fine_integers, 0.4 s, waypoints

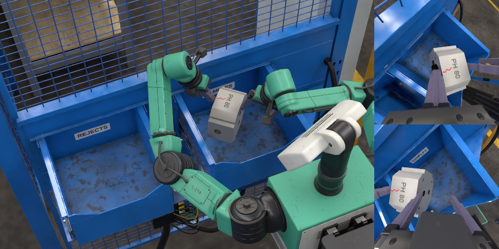R 463 -13 243, 38 8 -92, -57 -76 -30, 75. L 555 96 256, 6 -44 -90, -72 -64 27, 0. Camera -567 558 1713, 58 -19 -79, -37 -93 -4
46270,-1314,24250,-27305,9721,-4946,7493,55476,9643,25605,25169,-10512,3219,0

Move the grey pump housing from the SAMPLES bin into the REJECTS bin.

46639,246,32294,-26494,8492,-5311,8000,54142,10403,33672,24996,-9863,3493,0
